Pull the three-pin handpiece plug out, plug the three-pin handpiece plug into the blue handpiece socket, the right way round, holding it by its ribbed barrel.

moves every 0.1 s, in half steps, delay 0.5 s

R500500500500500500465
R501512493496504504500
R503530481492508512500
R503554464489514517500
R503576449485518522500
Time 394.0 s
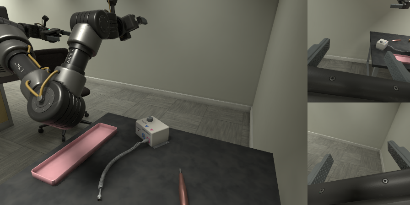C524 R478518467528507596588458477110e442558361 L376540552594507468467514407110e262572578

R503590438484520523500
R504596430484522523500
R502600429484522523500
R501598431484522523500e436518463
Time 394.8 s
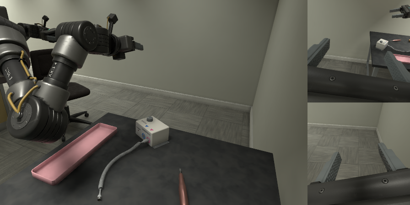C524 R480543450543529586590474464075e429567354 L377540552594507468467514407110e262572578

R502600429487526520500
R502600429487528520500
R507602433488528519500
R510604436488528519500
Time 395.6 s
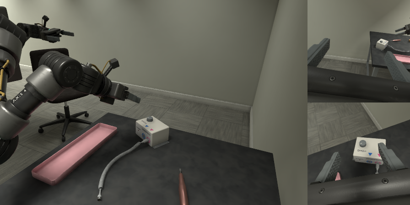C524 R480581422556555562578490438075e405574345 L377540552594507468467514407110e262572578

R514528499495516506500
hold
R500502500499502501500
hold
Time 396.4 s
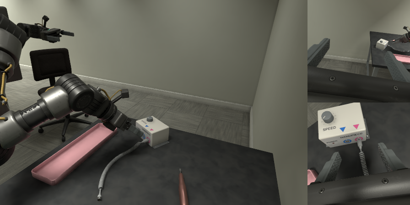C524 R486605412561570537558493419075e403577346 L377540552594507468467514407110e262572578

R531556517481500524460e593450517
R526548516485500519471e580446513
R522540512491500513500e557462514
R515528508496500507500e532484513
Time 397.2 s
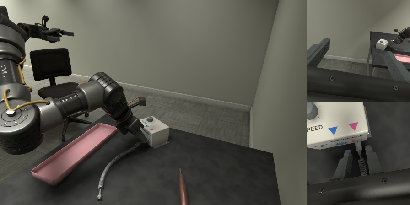C524 R493619417545585526559493420028e425565350 L377540552594507468467514407110e262572578

hold
R500500500
R500500500500500500472
hold
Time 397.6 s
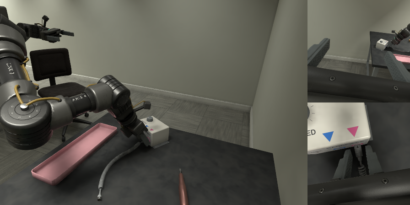C524 R495622418544587525559493420028e428564352 L377540552594507468467514407110e262572578

hold
hold
hold
hold
hold
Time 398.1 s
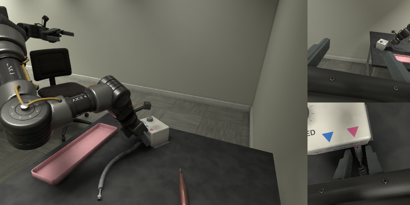C524 R495623418544587525559493420027e428565352 L377540552594507468467514407110e262572578

hold
R493500496
R488500492
R480500487
R475500486
R474500490
R483500501
R486500512
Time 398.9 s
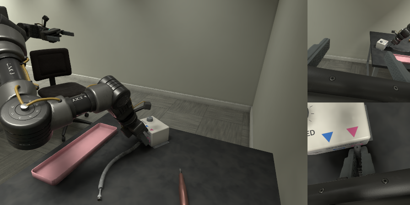C524 R495623418544586525559493420012e427565351 L377540552594507468467514407110e262572578

R485500519
R486498525
R487498526
R494500524
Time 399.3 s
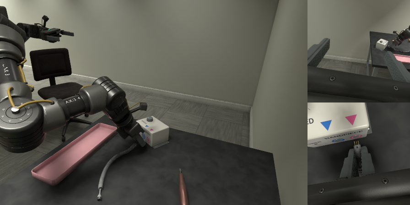C524 R491622416544586525559493420012e424566350 L376539551594507468467514407110e262572578

R499500518
R502500513
hold
hold
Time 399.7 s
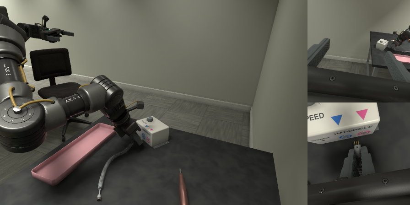C524 R488623420544587525559493420012e426565351 L376540552594507468467514407110e262572578

hold
hold
hold
hold
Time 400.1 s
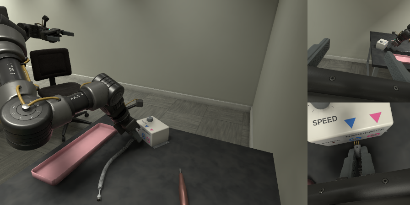C524 R488623423544587525559493420012e428565352 L377540552594507468467514407110e262572578

R501500501
R506500503
R509500505
R510498507
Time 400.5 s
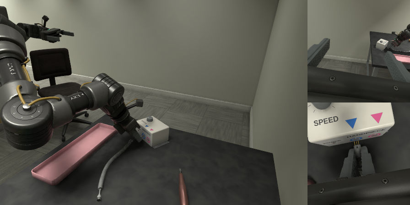C524 R488623423544587525559493420012e428565352 L377540552594507468467514407110e262572578

R512500508501500499500
R512500508
R513500509
R516500512
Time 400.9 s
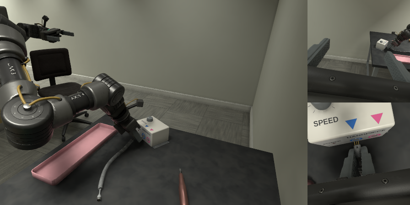C524 R488623423544587525559493420012e429565352 L376540552594507468467514407110e262572578

R519500512
R520500513503500497500
R519500512
hold
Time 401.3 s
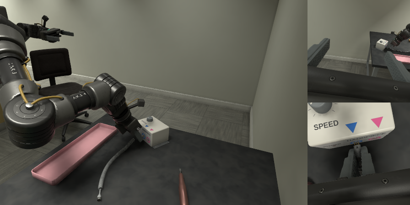C524 R489623424543587525560493420012e430565353 L376539551594507468467514407110e262572578

R515500511
R512500508
R509500505
R503500503501502499500
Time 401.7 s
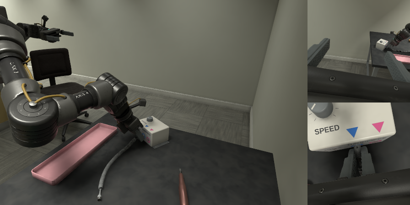C524 R490623425543587525560493420012e431564354 L376539552594507468467514407110e262572578

R501500501
R499500499
R496500499
R496500499500500500500
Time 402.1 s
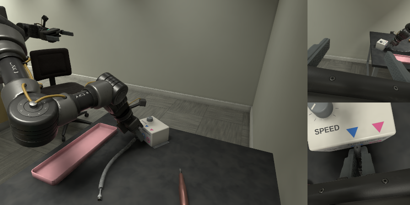C524 R490623425543587525560493420012e431564354 L376539551594507468467514407110e262572578

R497498497
hold
hold
hold
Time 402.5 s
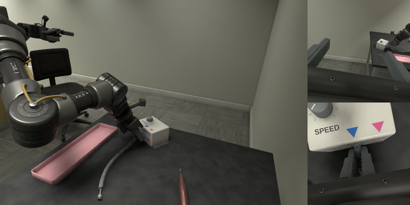C524 R490623425544586525559493420012e430565354 L377540552594507468467514407110e262572578

R499498499
hold
R499498501
hold
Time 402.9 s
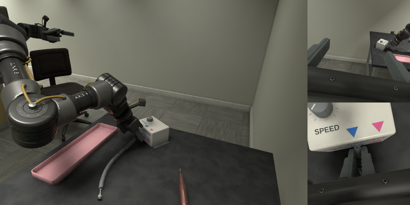C524 R490623425544586525559493420012e430565353 L377540552594507468467514407110e262572578

R499500499
hold
hold
hold
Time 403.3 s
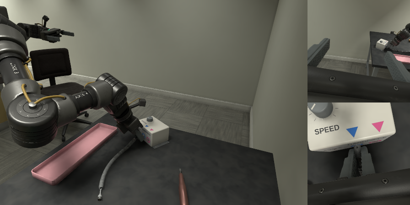C524 R490623425544587525559493420012e431564354 L377540552594507468467514407110e262572578

R499500499500500500517
hold
hold
R500498500
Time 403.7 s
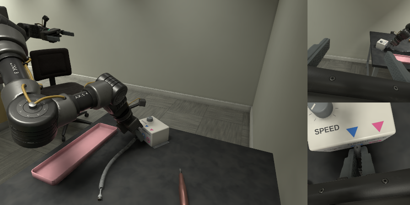C524 R490623425544586525559493420012e430565354 L377540552594507468467514407110e262572578

hold
R494490497
R484478491
R474458484
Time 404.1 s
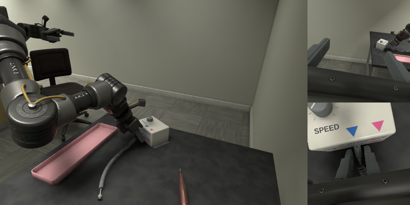C524 R490623424544586525559493420029e430565353 L377540552594507468467514407110e262572578

R465442479500500500540e496446469
R456430474500500500540e493440466
R452426472499500501540e489450468
R456436474499500501538e486460474
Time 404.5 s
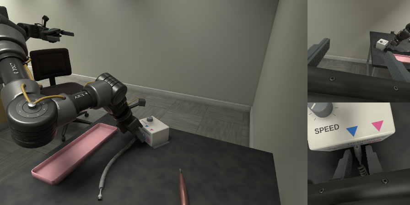C524 R489621424544586525559493420029e430564352 L377540552594507468467514407110e262572578

R468452479e489458476
R481474488e495468485
R494488497500500500500e500484494
Re501496499
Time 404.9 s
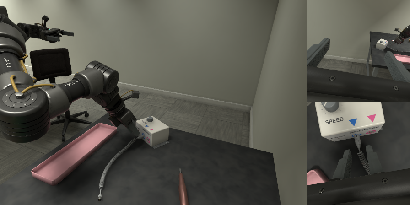C524 R482610420544586525559493420044e428554346 L377540552594507468467514407110e262572578

hold
hold
R499500499
hold
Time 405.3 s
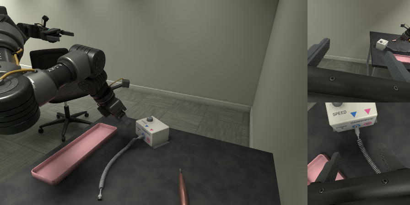C524 R476601416544587524559493420075e426548343 L376540552594507468467514407110e262572578

hold
hold
hold
hold
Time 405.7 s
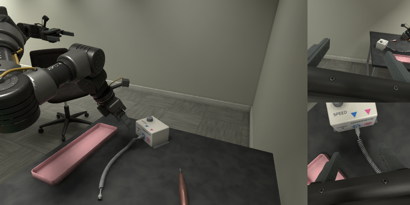C524 R476601416544587525559493420075e426548343 L377540552594507468467514407110e262572578

hold
hold
hold
hold
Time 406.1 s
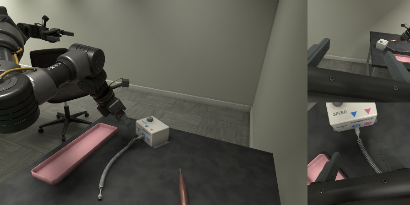C524 R476601416544587525559493420075e426548343 L377540552594507468467514407110e262572578

hold
hold
hold
hold
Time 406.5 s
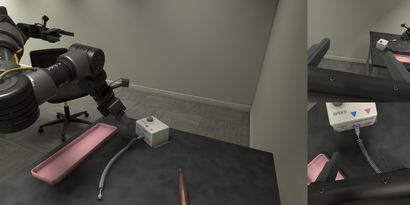C524 R476601416544587525559493420075e426548343 L377540552594507468467514407110e262572578

done
